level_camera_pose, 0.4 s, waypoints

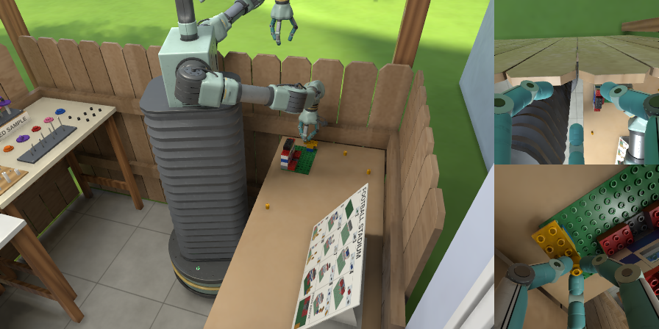R 232 938 1313, -9 99 -8, -99 -10 -13, 10, tips 0 -14 146, 11 6 146, -11 6 146. L 125 537 1508, -1 100 0, 98 1 18, 60, tips 0 38 146, 33 -19 147, -33 -19 147. Base. Camera 1014, -3 64 77, 100 5 0
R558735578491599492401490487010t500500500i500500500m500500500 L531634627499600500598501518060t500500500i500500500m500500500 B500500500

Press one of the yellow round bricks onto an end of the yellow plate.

R559735578491599492401490486000t500512494i485491490m516491490 L531634627499600500598500518059t500499500i500500499 B500500499
